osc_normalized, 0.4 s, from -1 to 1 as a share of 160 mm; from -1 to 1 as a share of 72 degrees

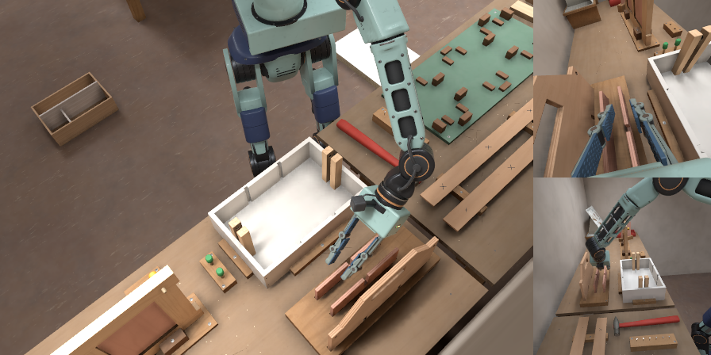R 700 -68 113, 28 -62 -74, -91 -41 0, 35. Base. Camera 1050 -235 1092, -53 6 -84, 27 96 -10

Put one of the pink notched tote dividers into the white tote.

[-0.012, 0.001, -0.254, -0.001, 0.008, 0.000, 0.48, 0.000, 0.000, 0.000]
